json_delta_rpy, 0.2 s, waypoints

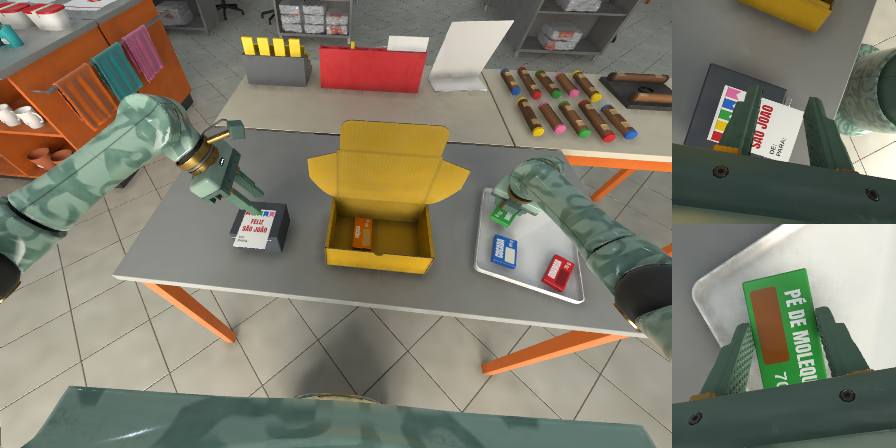R 627 -449 44, 39 -32 -86, -62 -78 1, 52. L 479 192 192, 4 -50 -87, -100 -9 1, 36. Base. Camera 127 4 605, 59 3 -81, 6 -100 0

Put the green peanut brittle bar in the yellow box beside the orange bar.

{"right": {"position": {"x": -16.9, "y": 20.7, "z": 30.5}, "rotation": {"roll": 0.0, "pitch": 0.5, "yaw": 4.0}, "grip": 0.44}, "left": {"position": {"x": -0.4, "y": 0.1, "z": 0.2}}, "base": {"forward": 0.1, "left": -0.1, "turn_left": 0.0}}
